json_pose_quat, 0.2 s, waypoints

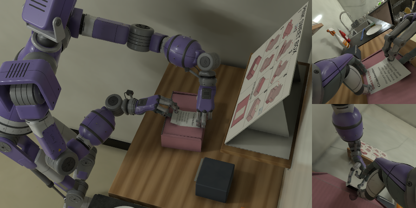R 515 -10 944, 87 -4 -49, 48 -14 87, 33, tips 15 19 124, 24 67 126, 6 67 125, -10 41 65. L 626 -19 926, 0 0 -100, -2 100 0, 41, tips 19 -20 124, 24 -74 125, 7 -77 125, -10 -40 66. Base. Camera 665 -1230 2304, -12 67 -73, 99 13 -4
{"right": {"position": [0.515, -0.010, 0.944], "rotation": [0.344, 0.657, 0.559, 0.371], "gripper": 0.033, "thumb": [0.015, 0.019, 0.124], "index": [0.024, 0.067, 0.126], "middle": [0.006, 0.067, 0.125], "ring": [-0.010, 0.041, 0.065]}, "left": {"position": [0.626, -0.019, 0.926], "rotation": [0.001, -0.009, 1.000, -0.002], "gripper": 0.041, "thumb": [0.019, -0.020, 0.124], "index": [0.024, -0.074, 0.125], "middle": [0.007, -0.077, 0.125], "ring": [-0.010, -0.040, 0.066]}, "base": [0.000, 0.000, 0.000]}

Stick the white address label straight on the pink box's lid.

{"right": {"position": [0.492, -0.006, 0.947], "rotation": [0.338, 0.658, 0.561, 0.370], "gripper": 0.031, "thumb": [0.016, 0.022, 0.124], "middle": [0.006, 0.066, 0.125], "ring": [-0.010, 0.040, 0.066]}, "left": {"position": [0.627, -0.015, 0.909], "rotation": [0.000, -0.011, 1.000, 0.002], "gripper": 0.042, "thumb": [0.012, -0.021, 0.124], "index": [0.023, -0.076, 0.125], "middle": [0.006, -0.081, 0.127], "ring": [-0.010, -0.041, 0.066]}}
